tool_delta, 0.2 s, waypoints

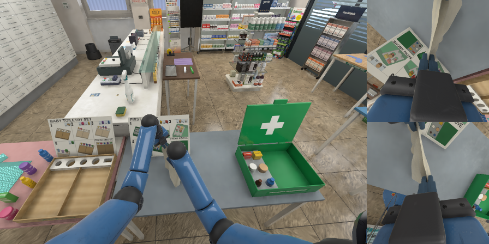R -26 671 430, 0 91 41, 74 -27 62, 4. L -107 672 528, 20 96 18, -75 27 -61, 6. Base. Camera 1708, 0 68 73, 100 0 0

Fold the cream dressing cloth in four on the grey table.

R502542458497504469501 L514485452512490470499 B500500500
